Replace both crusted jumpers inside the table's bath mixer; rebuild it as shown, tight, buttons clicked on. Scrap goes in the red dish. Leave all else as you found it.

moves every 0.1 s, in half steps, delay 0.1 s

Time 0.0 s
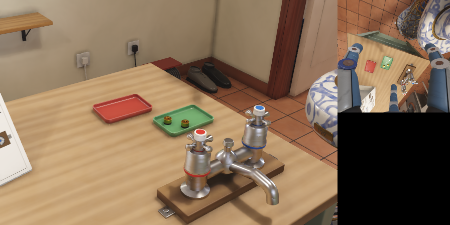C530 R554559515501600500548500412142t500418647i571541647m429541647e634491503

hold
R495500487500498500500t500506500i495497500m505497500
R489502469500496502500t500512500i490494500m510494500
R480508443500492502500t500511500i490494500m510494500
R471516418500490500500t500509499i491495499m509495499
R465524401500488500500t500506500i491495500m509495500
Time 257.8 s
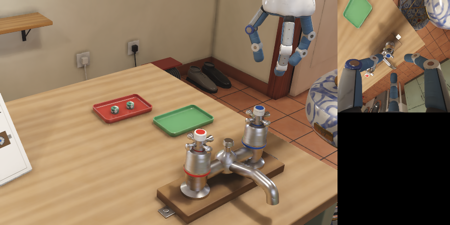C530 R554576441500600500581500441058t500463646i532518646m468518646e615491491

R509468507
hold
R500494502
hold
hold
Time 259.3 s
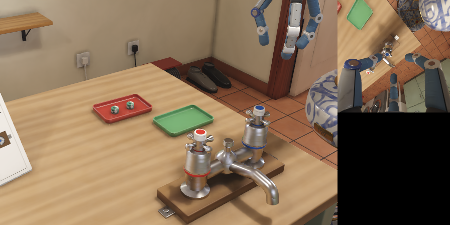C530 R555571442500600500581500441059t500462646i532519646m468519646e617491491

done
